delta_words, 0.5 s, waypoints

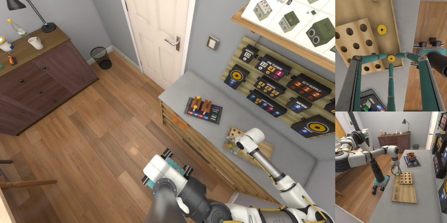R 469 1015 168, 0 100 0, -96 0 -29, 32, tips 0 -23 199, 20 11 199, -19 11 199. Base. Camera 1045, -1 91 40, 100 1 0

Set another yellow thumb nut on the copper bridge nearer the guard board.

R left 1 down 10 near 1 tipaway 0 close 7t500505500i496498500m503498500 B500500500
